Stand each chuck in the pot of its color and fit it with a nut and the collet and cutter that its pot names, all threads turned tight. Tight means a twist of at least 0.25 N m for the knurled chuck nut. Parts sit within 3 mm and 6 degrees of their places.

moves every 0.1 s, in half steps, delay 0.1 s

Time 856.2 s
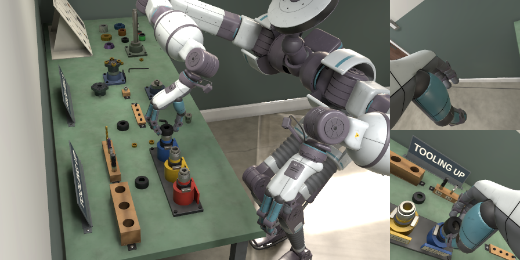C534 R481719574501600499401500488038t522528653i534585655m509586654e464648685 L557699454500600499564500577062t521483654i534401655m509401655e683682487

R500504500502612501500e529456389
R500504500502612501500e542436398
R499502502503612499500e544442412
R499502502503614499500e539458425
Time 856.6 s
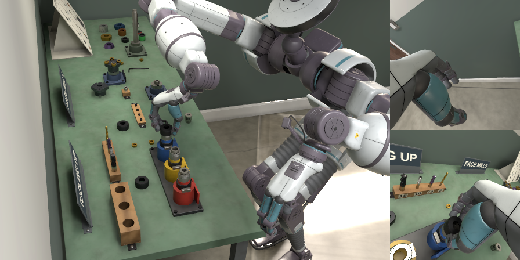C534 R482720575501600498429501571037t522528653i534585655m509586654e471636661 L558699454500600499564500577062t521483654i534401655m509401655e683681487

R499502502503614499500e524484443
R500502500503614499500e510504461
R500502500503612499500
R501502503501608498500e494512500
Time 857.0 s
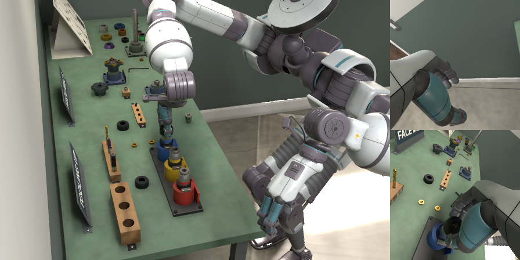C534 R482720575500600499494501600037t522528653i534585655m509586654e475635653 L557699454500600499564500577062t521483654i534401655m509401655e683682487

R501502503501590498500 L500500500
R502502501501566498500e485520518
R502502501501536498500
hold
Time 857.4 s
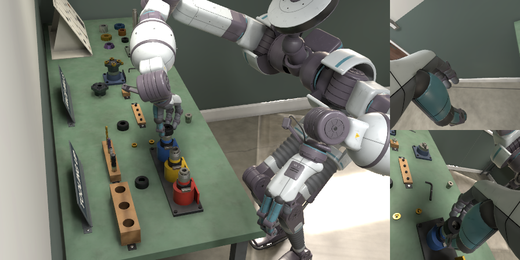C534 R482720575500600500550500587037t521528653i534585655m509586654e473637654 L557699454500600499564500577062t521483654i534401655m509401655e683682487

R500502500
hold
R499502504t501508498i500497499m500497499
R497502516t500503500i500499500m500499500
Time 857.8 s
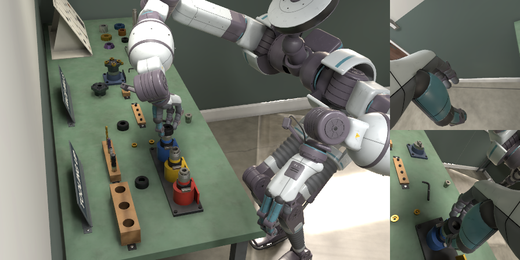C534 R482720575500600500552500586037t521528653i534585655m508586654e472638655 L557699454500600499564500577062t521483654i534401655m509401655e683682487

R495502532t501500500i500501500m500501500
R494502547t501501500
R495502556t502503499i500503500m500502500
R512502557500500500500t500507499m500502500
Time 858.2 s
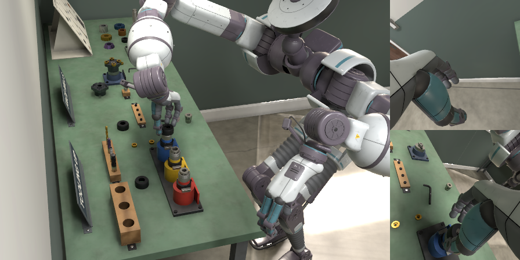C534 R480720581500600499552501586048t522517654i534586655m508587654e471638660 L557699454500600500564500577062t521483654i534401655m509401655e683682487

R531500551t498506499i500504500m500504500
R546498533t496502499i500508500m500507500
R551498512t496495500i500511500m500510500
R550500486t495493500
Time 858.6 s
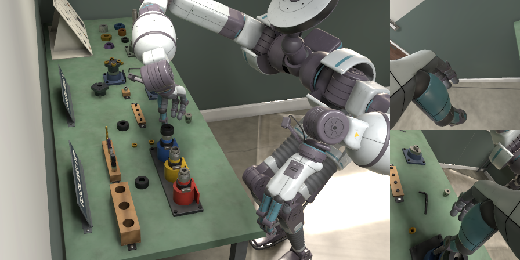C534 R486720590499600499552501585048t524523653i534592655m509592654e469637670 L557699454500600499564500577062t521483654i534401655m509401655e683682487

R539500467t495491500e510494461
R519502452t494490500e511496451
R498502446t496487500
R474504453t498486500
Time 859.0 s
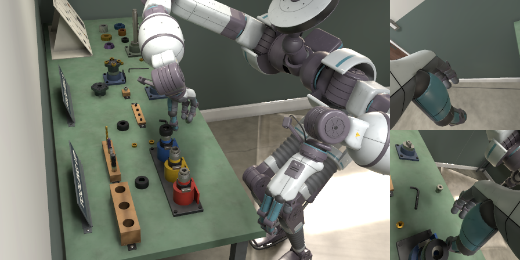C534 R493720582500600500552501586057t517521652i534598655m509598654e472636661 L558699454500600499564501577062t521483654i534401655m509401655e683682487

R456504468t502487500
R448502490t504492501
R451500512t506497501
R465500534t505502501
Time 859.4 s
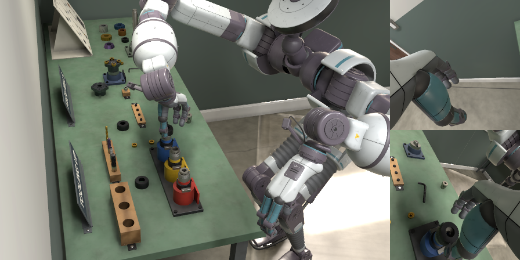C534 R485720578500600500552500586071t518507653i534598655m509598654e471638658 L557699454500600499564500577062t521483654i534401655m509401655e683682487

R482500545t504505501e493494542
R504500548t503508500e497488544
R523498544t501509500e499488540
R541498529t499510500e500490523
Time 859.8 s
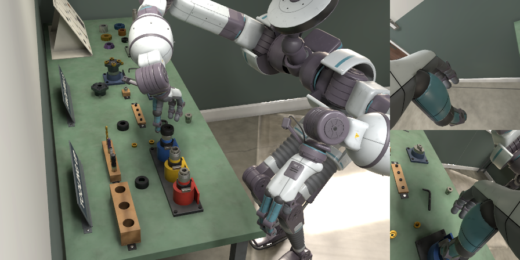C534 R483720588500600499552501585069t526509653i534598655m509598654e469637669 L557699454500600499564500577062t521483654i534401655m509401655e683682487

R552498510t496510500e503492503
R552500485t494508500e508492477
R542500464t491503499
R521502448t491498499
